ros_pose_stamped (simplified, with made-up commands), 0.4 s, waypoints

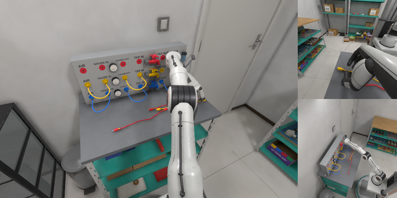R 544 -458 35, -8 -50 -86, -99 17 0, 11, tips 24 44 154, 25 90 157, 9 61 105, -14 57 94, -30 55 84. Base. Head -23 38. Camera 21 121 586, 72 -31 -62, -40 -92 0
pose: {position: {x: 0.5444, y: -0.4576, z: 0.0352}, orientation: {x: 0.622, y: -0.737, z: 0.172, w: 0.201}}
gripper: {position: 0.0109}
thumb: {thumb_x: 0.0245, thumb_y: 0.0436, thumb_z: 0.1542}
index: {index_x: 0.0247, index_y: 0.0900, index_z: 0.1568}
middle: {middle_x: 0.0090, middle_y: 0.0615, middle_z: 0.1050}
ring: {ring_x: -0.0141, ring_y: 0.0572, ring_z: 0.0937}
little: {little_x: -0.0304, little_y: 0.0553, little_z: 0.0843}
base: {forward: 0.0000, left: 0.0000, turn_left: 0.000}
head: {pan: -0.409, tilt: 0.672}

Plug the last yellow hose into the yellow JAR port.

pose: {position: {x: 0.5307, y: -0.4855, z: 0.0124}, orientation: {x: 0.639, y: -0.725, z: 0.175, w: 0.190}}
gripper: {position: 0.0107}
thumb: {thumb_x: 0.0237, thumb_y: 0.0434, thumb_z: 0.1541}
index: {index_x: 0.0246, index_y: 0.0901, index_z: 0.1565}
middle: {middle_x: 0.0090, middle_y: 0.0613, middle_z: 0.1047}
ring: {ring_x: -0.0142, ring_y: 0.0572, ring_z: 0.0938}
little: {little_x: -0.0300, little_y: 0.0554, little_z: 0.0841}
